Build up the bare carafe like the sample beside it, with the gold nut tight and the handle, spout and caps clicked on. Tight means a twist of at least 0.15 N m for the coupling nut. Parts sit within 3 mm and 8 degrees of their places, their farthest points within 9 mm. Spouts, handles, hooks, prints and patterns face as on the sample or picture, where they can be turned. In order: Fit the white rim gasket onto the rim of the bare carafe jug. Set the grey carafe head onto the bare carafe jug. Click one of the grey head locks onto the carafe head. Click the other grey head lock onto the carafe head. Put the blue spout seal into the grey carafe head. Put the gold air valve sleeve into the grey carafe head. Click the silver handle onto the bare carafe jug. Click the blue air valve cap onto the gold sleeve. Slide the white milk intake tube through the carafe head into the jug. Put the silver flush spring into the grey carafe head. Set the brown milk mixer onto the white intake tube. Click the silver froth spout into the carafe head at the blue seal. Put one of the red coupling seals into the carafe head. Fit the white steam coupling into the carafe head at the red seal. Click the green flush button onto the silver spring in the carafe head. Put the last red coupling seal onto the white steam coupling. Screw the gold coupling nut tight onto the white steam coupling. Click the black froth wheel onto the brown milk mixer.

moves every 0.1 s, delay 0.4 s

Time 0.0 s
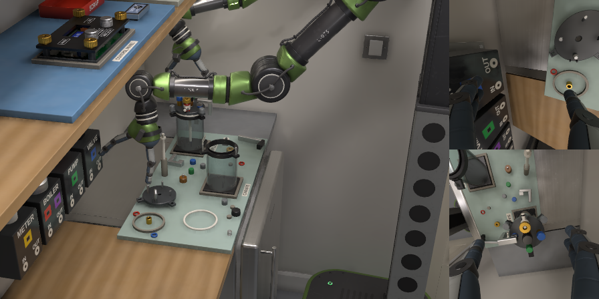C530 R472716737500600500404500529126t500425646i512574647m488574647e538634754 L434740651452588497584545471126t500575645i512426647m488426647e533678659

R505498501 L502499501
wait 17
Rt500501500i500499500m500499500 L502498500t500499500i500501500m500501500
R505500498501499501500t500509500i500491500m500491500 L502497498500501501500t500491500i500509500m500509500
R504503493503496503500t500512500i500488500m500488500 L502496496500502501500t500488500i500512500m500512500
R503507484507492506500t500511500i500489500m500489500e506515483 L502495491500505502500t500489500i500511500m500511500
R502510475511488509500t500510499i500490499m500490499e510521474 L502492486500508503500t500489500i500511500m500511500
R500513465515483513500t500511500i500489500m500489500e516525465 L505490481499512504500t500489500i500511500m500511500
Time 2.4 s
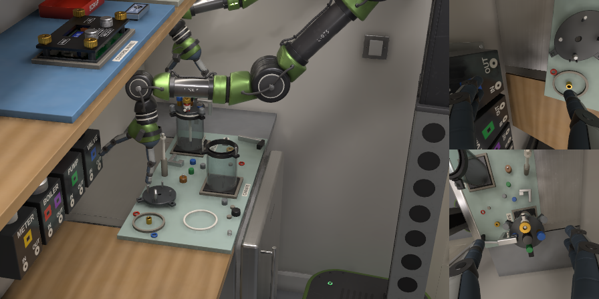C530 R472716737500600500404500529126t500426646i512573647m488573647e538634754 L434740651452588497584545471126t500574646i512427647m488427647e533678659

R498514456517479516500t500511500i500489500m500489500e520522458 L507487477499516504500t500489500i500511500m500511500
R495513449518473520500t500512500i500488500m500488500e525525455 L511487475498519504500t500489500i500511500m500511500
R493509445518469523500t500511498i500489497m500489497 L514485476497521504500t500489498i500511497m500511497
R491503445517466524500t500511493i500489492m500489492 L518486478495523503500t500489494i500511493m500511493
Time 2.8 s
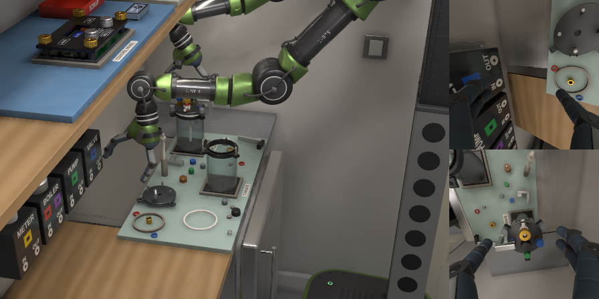C530 R471719732493599508402492520101t500440646i512558647m488558647e540638749 L434739648450587500582547466102t500560646i512441647m488441647e534679658

R492498448516464524500t500512487i500488486m500488486 L522486481494524503500t500488489i500512488m500512488
R494492452515463522500t500512486i500488487m500488487 L526488485494526502500t500488485i500512486m500512486
R497488457515462520500t500511490i500489491m500489491 L529490488493527501500t500489489i500511490m500511490
R501483465515461518500t500511495i500489496m500489496 L533491491492529500500t500489494i500511495m500511495
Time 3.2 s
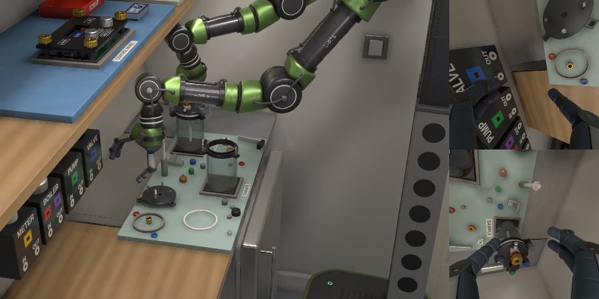C530 R468723716468592521406470487073t500454645i512544645m488544645e547647736 L437735640448585509570549449074t500546645i512455646m488455646e540683654

R506480475517460515500t500510498i500490498m500490498 L536492494491531499500t500490498i500510499m500510499
R513478489518462512500t500506499i500494499m500494499 L540493497490531498500t500488499i500512499m500512499
R519477502520464508500t500506500i500495500m500495500 L542494500490532497500t500495498i500503499m500503499
R525480517521468504500t500503498i500498499m500498499 L544495503490531496500t500486492i500510495m500510495
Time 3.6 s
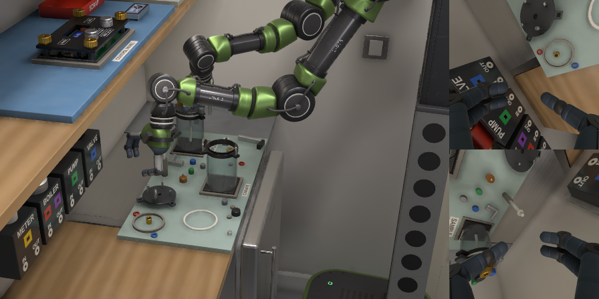C530 R465722701442579517425456450047t500467631i512531632m488531632e560660727 L444731635449584518554547430047t500533632i512469632m488469632e548688652

R529482529521472501500t500513493i500491496m500491496 L544496504490531495500t500497500i500501500m500501500
R534486540521476497500t500504498i500497499m500497499 L544497504490530495500t500489495i500509497m500509497
R537489548521478493500t500511495i500492497m500492497 L543497505490529495500t500502504i500500502m500500502
R542493555520480490500t500495504i500502502m500502502 L543497505490528495500t500495498i500505499m500505499
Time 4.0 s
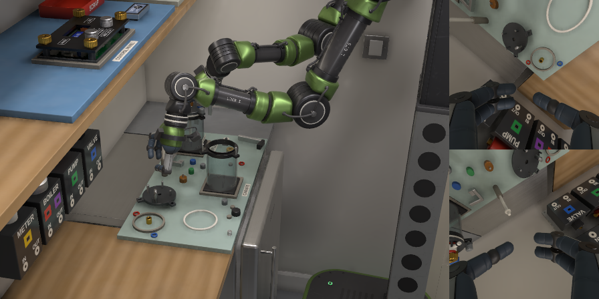C530 R467715695427568502461460417029t500476630i512522630m488522630e573675728 L456729634458587525527538411024t500521629i512480631m488480631e558694653

R546496560520482487500 L543497505489528495500t500505504i500498502m500498502
R551500563518484484500 L543496504489527495500
R555503565517485482500 L544496504489527496500
R560506565515485479500i500501501m500501501 L544494503490527496500
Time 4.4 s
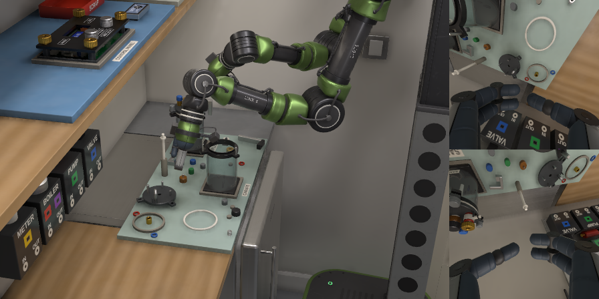C530 R479710708429571496491485401012t500486625i512515628m488515628e585687738 L472728635474593527493526404011t500514627i512485629m488485629e568697654

R564508563514484477500 L544494502490527496500
R567511559512484475500 L543492501489527496500
R569513555510483474500 L543491500489526496500
R569515548507483473500 L541489500489525497500
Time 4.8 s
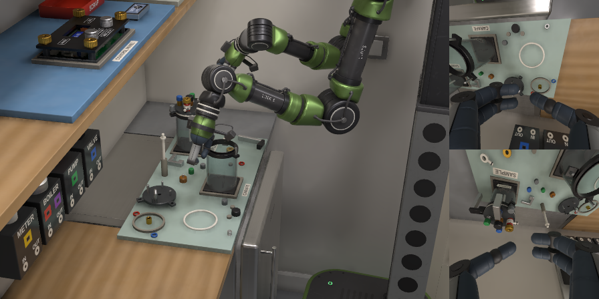C530 R495710728443582499509505401022t500480629i512518630m488518630e597695749 L486728637486597521465515408016t500517629i512484630m488484630e578700657

R566516540504483473500 L539488499490523497500
R558515531502485476500 L534488498491519498500
R548513523500487479500 L528490498492516499500
R535509515500490485500 L520492498494512499500
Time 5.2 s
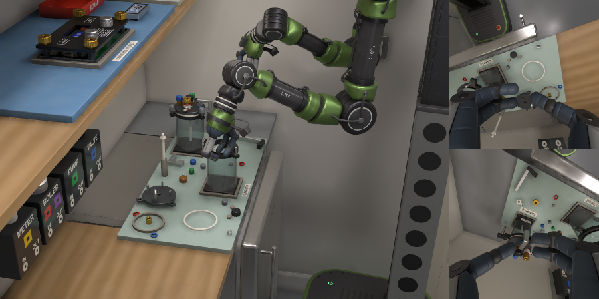C530 R516714747467594502530513405022t500480629i512519631m488519631e610700759 L500725637496599512439507421016t500517630i512484630m488484630e590702659

R524506509499493489500 L514494499496508500500
R514504504 L508496499498504500500
hold
hold
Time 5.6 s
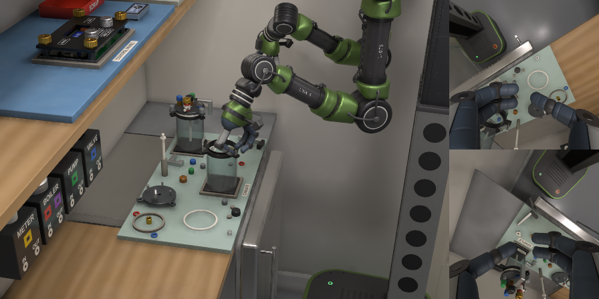C530 R535719757493600501548504412022t500480629i512519631m488519631e621702764 L510722636499600502424501435016t500517630i512484630m488484630e600702661

hold
hold
hold
hold
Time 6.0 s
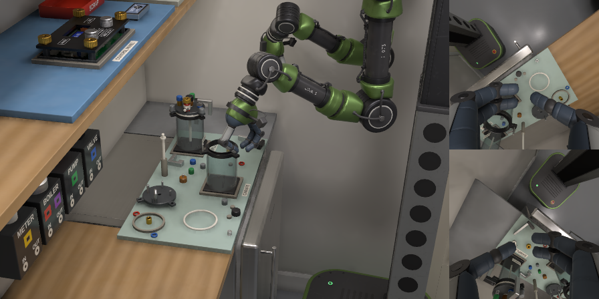C530 R540720759500600500552500415022t500480629i512519631m488519631e624702765 L513721636499600500420499439016t500517630i512484630m488484630e604702662

R502499500 L502499500
hold
hold
R502499501
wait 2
R501501500 L501501501
R501507500e499507500 L501507501e500507500
R501515500e499516500 L501515501e500516500
R501525500e500524500 L502524500e500524500
R501532500e502528500 L501531500e502527500
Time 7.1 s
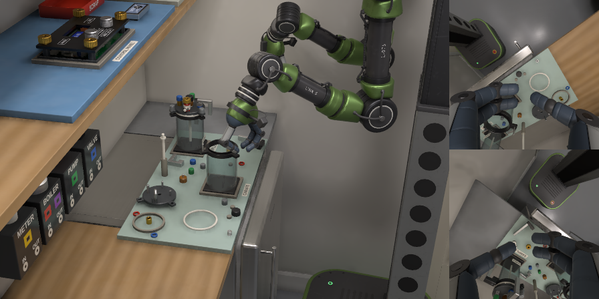C530 R540720759500600500552500415022t500480629i512519631m488519631e624702765 L513721636499600500421499439016t500517630i512484630m488484630e604702662

R501533500e502528501 L501533500e502528500
R502532500e502528501 L501532500e502528500
R502528500e500528500 L502528500e500528500
R501527500e499528500 L502527500e500528500
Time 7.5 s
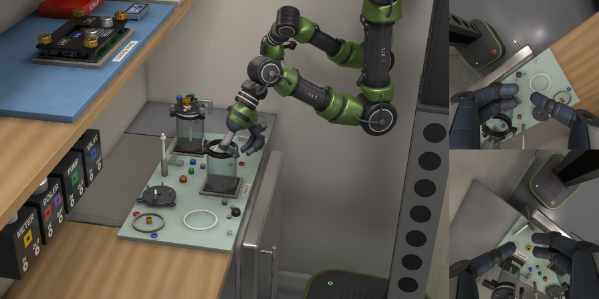C530 R540724759500600500552500415022t500480629i512519631m488519631e624706765 L513725636499600500421499439016t500517630i512484630m488484630e604705662

R501527500e499528500 L501527500e499528500
R501527500e499528500 L501527500e499528500
R501525500e499528500 L501525500e498528500
R501520501e496527499 L501519500e496528499
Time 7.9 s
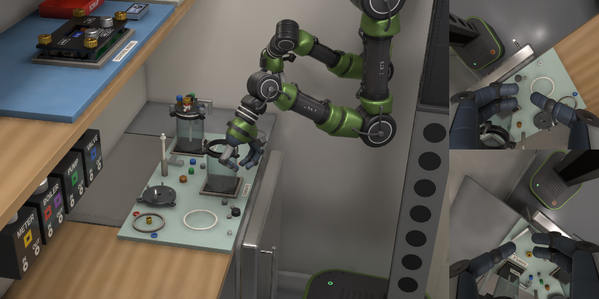C530 R540735759500600500552500415022t500480629i512519631m488519631e625715765 L513735636500600500421500439016t500517630i512484630m488484630e605714662

L501511500
hold
R501501500
hold
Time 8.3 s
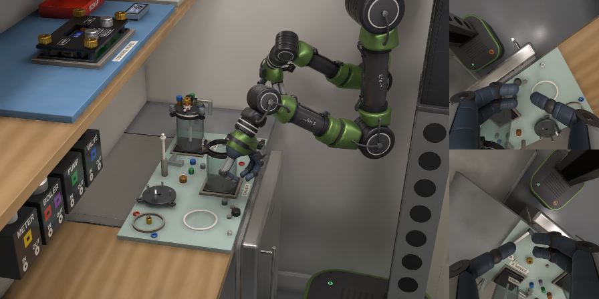C530 R540744759500600500552500415022t500480629i512519631m488519631e625724765 L513744636500600500421500439016t500517630i512484630m488484630e605723662

hold
B500504502
B500515507
B500530515
B500543521
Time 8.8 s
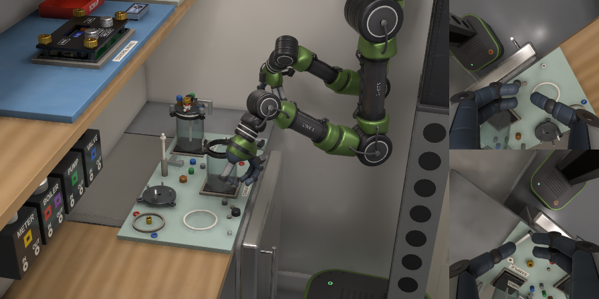C530 R540747759500600500552500415022t500480629i512519631m488519631e624728765 L513747636499600500421499439016t500517630i512484630m488484630e604728662

B500548524
B500546522
B500536518
B500521510
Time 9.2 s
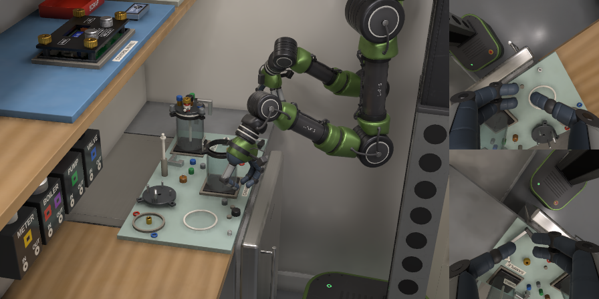C530 R538747753500600499554500416022t500480629i512519631m488519631e621728760 L514746630499600499422499438016t500517630i512484630m488484630e603728656

hold
hold
hold
hold
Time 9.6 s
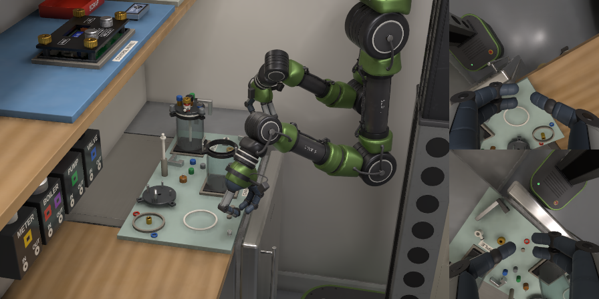C530 R529747726500600501559501419022t500480629i512519631m488519631e613728741 L513748601500600501426500433016t500518630i512484630m488484630e602728637

hold
hold
hold
hold
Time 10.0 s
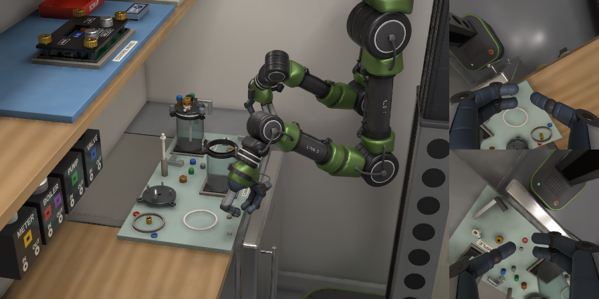C530 R530747727500600500559500419022t500480629i512519631m488519631e613728740 L514747602499600499426499433016t500518630i512484630m488484630e602728635

hold
hold
hold
hold
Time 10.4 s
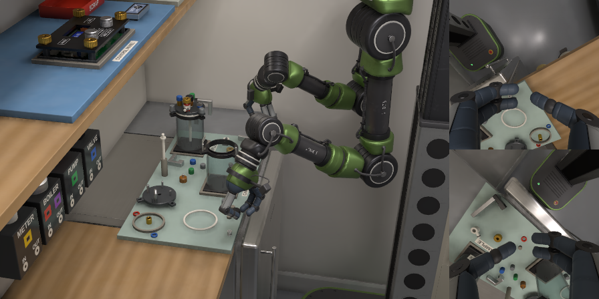C530 R529747725500600500559500420022t500480629i512519631m488519631e612728739 L513748600500600500426500432016t500518630i512484630m488484630e602728635

hold
hold
hold
hold
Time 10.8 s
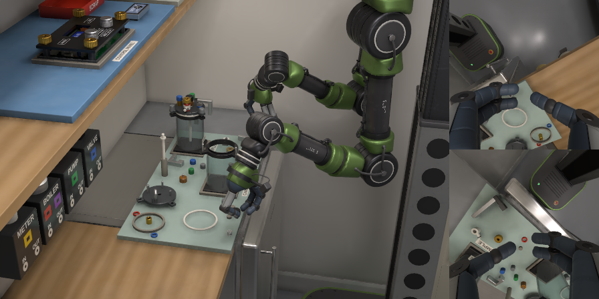C530 R529747726500600500559500420022t500480629i512519631m488519631e612728739 L513747601499600500426499433016t500518630i512484630m488484630e602728635

hold
hold
L499498502500501500500
L495497506500502500500
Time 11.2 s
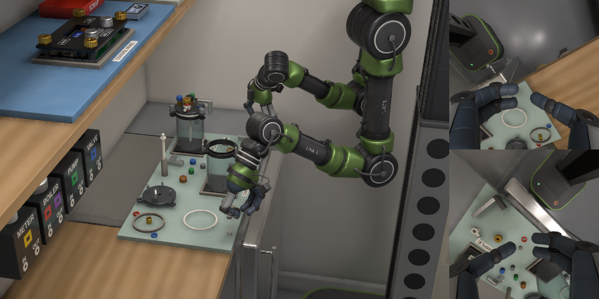C530 R529747726500600500559500420022t500480629i512519631m488519631e612728739 L513747600499600500426499433016t500518630i512484630m488484630e602728635

L487501514500506501500
L478508522500509502500
L469516530499513502500
L462522536499515502500
L459526539499517503500
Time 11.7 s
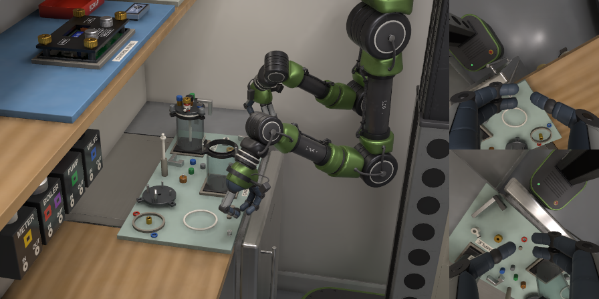C530 R529747726500600500559500420022t500480629i512519631m488519631e612728739 L513747601500600500426499433016t500518630i512484630m488484630e601728635

L458528541499517503500
L457528541499517503500
L457528541499517503500
L458526540499517503500
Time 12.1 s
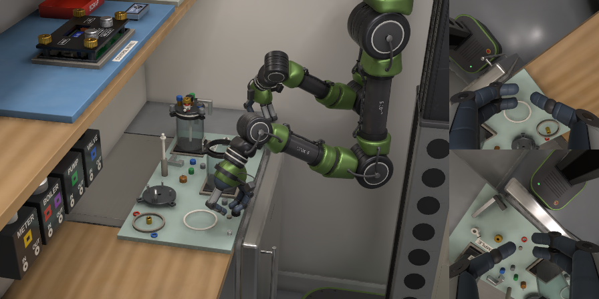C530 R529747726500600500559500420022t500480629i512519631m488519631e612728739 L504751609498600499418498443016t500518630i512484630m488484630e598728633

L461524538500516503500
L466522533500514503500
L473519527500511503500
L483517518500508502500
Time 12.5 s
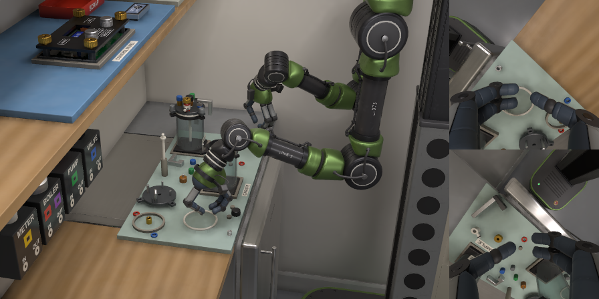C530 R529747726500600500559500420022t500480629i512519631m488519631e612728739 L489760622496600498409495459016t500518630i512484630m488484630e591729632

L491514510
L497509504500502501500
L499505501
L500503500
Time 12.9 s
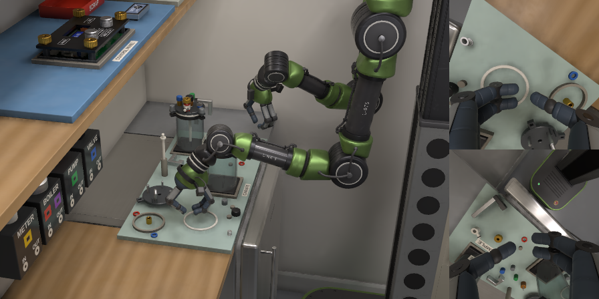C530 R529747726500600500559500420022t500480629i512519631m488519631e612728739 L477768633493600498403492475016t500518630i512484630m488484630e583728633

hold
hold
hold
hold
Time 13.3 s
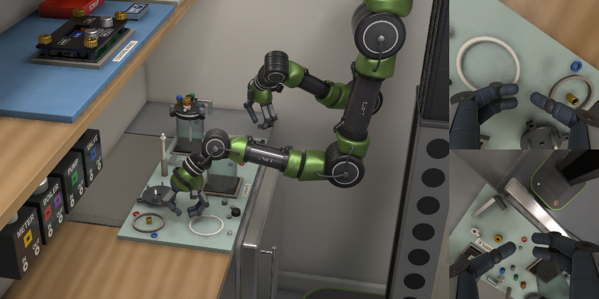C530 R529747726500600500559500420022t500480629i512519631m488519631e613728739 L474772636492600498403491479016t500518630i512484630m488484630e582728633

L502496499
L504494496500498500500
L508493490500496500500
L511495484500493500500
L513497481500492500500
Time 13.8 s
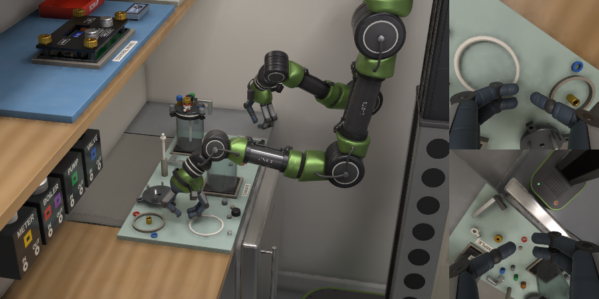C530 R529747726500600500559500420022t500480629i512519631m488519631e612728739 L474773636491600498403491479016t500518630i512484630m488484630e582728633

L512499482500493500500
L509502487
L504504493
L502504498500499500500
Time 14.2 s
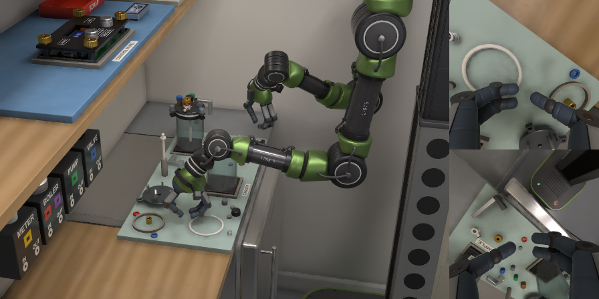C530 R529747726500600500559500420022t500480629i512519631m488519631e612728739 L476771632491600498404491474016t500518630i512484630m488484630e583728633

L501503500
L501502500
hold
hold
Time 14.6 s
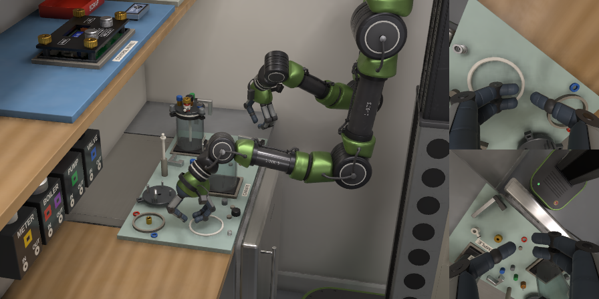C530 R529747726500600500559500420022t500480629i512519631m488519631e612728739 L479772628492600498405491469016t500518630i512484630m488484630e586728633

hold
hold
L501500500
L501503500
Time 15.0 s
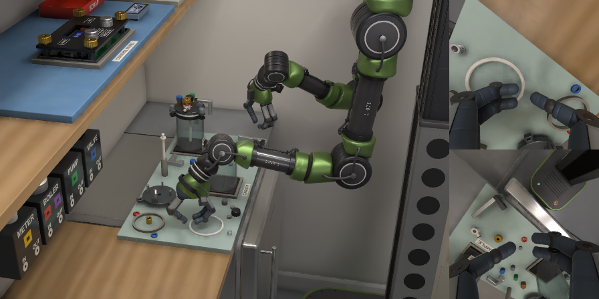C530 R529747726500600500559500420022t500480629i512519631m488519631e612728739 L479773628492600498405491469016t500518630i512484630m488484630e586728633

L501505500
L501507500
L501507500
L501507500
L501506500
L501507500
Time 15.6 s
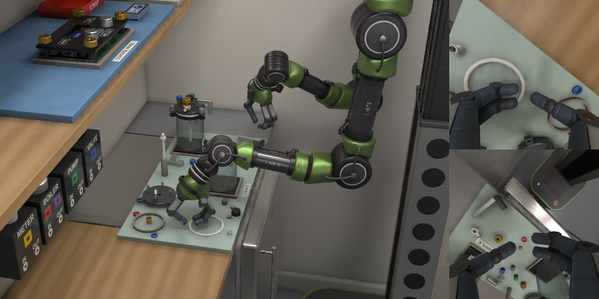C530 R529747726500600500559500420022t500480629i512519631m488519631e612728739 L479774628492600498405492469016t500518630i512484630m488484630e586728633

L501507500
L501507500
L501507500
L501507500
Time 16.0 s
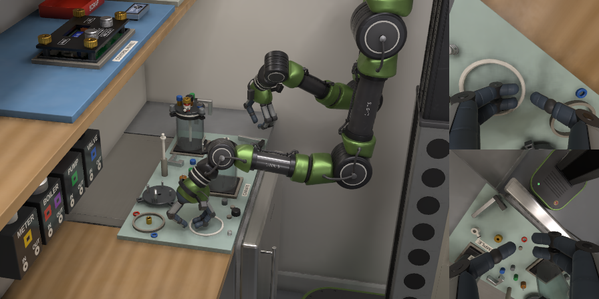C530 R529747726500600500559500420022t500480629i512519631m488519631e612728739 L479776628492600498405491469016t500518630i512484630m488484630e586728633

L502507500
L501499500i500499501m500499501
hold
Li500498502
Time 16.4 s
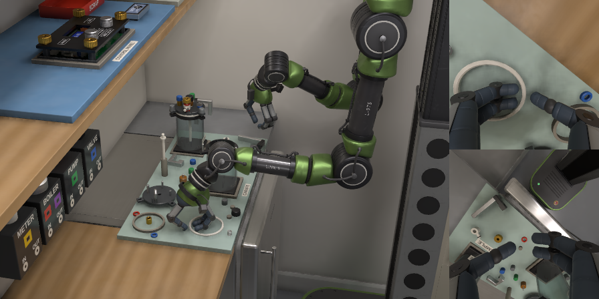C530 R529747726500600500559500420022t500480629i512519631m488519631e612728739 L479779628492600498405491469016t500518630i512484630m488484630e586728633

Lm500498502
hold
hold
L502499500i500499501m500499501
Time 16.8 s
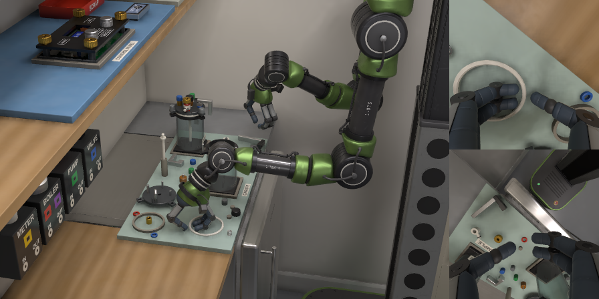C530 R529747726500600500559500420022t500480629i512519631m488519631e612728739 L479779628492600498405492469017t500518630i512484630m488484630e586728633

L502498500
hold
L501498500
hold
Li500500499m500500499
hold
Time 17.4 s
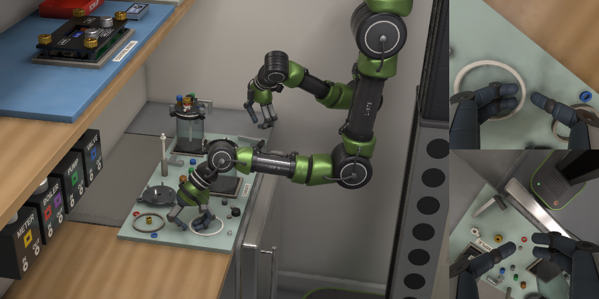C530 R529747726500600500559500420022t500480629i512519631m488519631e612728739 L479778628492600498405492469017t500518630i512483631m488483631e586728633

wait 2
Lt500496500i500504500m500504500
Lt500495500i500505500m500505500
Lt500495500
Lt500495500i500505500m500505500
Lt500495500i500505500m500505500
Lt500495500i500505500m500505500
Lt500495500i500499500m500505500
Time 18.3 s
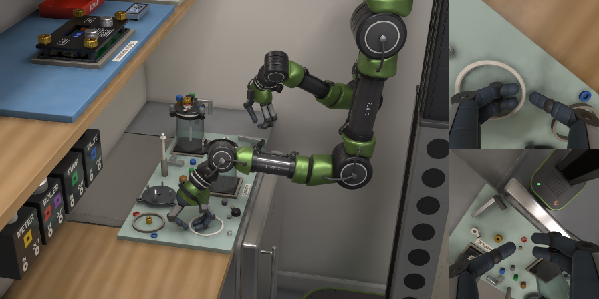C530 R529747726500600500559500420022t500480629i512519631m488519631e612728739 L479778628492600498405492469012t500515630i512486630m488486631e587728633

Lt500499500i500501500m500501500
Lt500497497i500502498m500502498
Li500504498
L501498501t500497498i500505498m500503498
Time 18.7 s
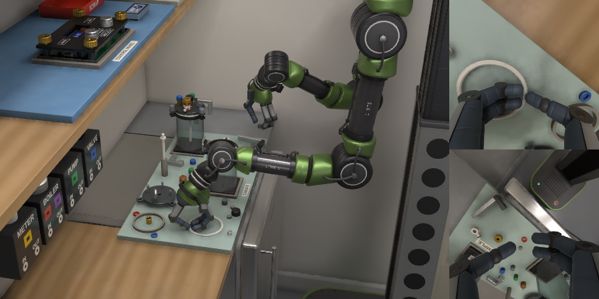C530 R529747726500600500559500420022t500480629i512519631m488519631e612728739 L479778628492600498405491469001t500509630i512491631m488491631e587728633

L501490501t500497499
L502479503t500496498m500504498
L503465511499502500500t500495498
L505455522500504500500t500496498i500502499m500503499
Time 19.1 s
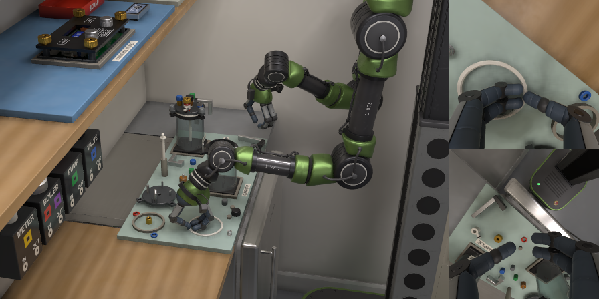C530 R529747726500600500559500420022t500480629i512519631m488519631e612728739 L479778628492600498405492469000t500508629i512491630m488492630e587728633

L507448534500506499500i500503499m500503499
L509445542500507499500t500496498m500503499
L510443547500508498500i500504499m500504499
L511444550501508498500t500495497m500504498
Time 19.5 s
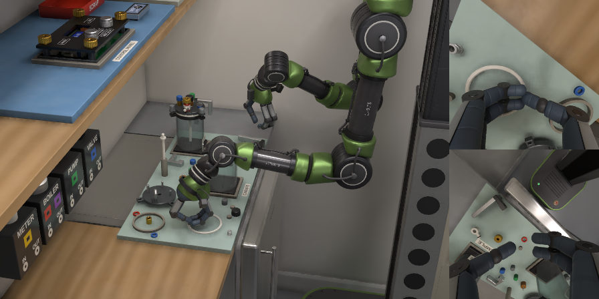C530 R529747726500600500559500420022t500480629i512519631m488519631e612728739 L479773629492600498405491469000t500505628i512494629m488494629e586728633

L512446552501509498500t500495497i500504498m500504498
L513449554501509498500t500498500i500502500m500502500
L514455558501510499500t500501501i500500501m500500501
L514463562501510500500
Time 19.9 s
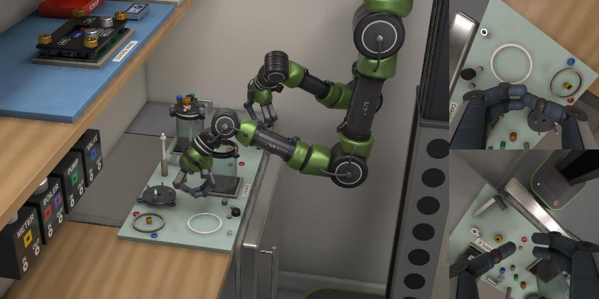C530 R529747726500600500559500420022t500480629i512519631m488519631e612728739 L481756641492600498403492476000t500504627i512495629m488495629e584728634

L514476563500510501500
L513489559500509501500t500499500
L510500548500508502500
L507508536
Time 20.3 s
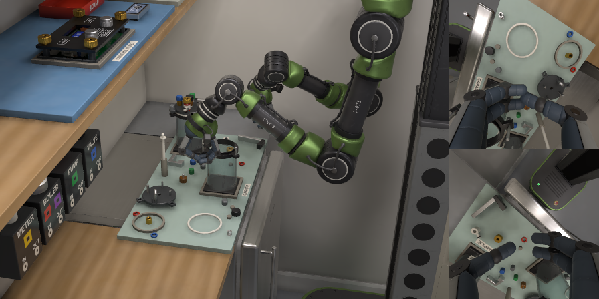C530 R529747726500600500559500420022t500480629i512519631m488519631e612728739 L485739658494600499401494486000t500504628i512495630m488496630e577727638

L505512521500503501500
L503512510
L502510503
L501507500
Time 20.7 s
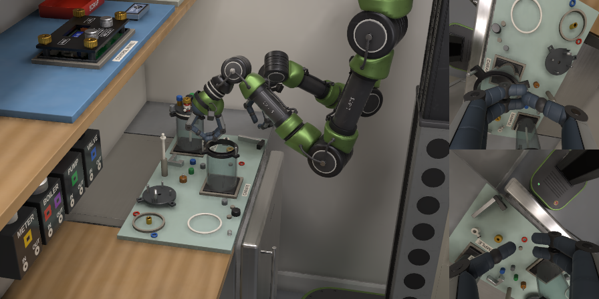C530 R529747726500600500559500420022t500480629i512519631m488519631e612728739 L488734677492600499400492496000t500505629i512495630m488495630e574726643

hold
hold
hold
L501500500
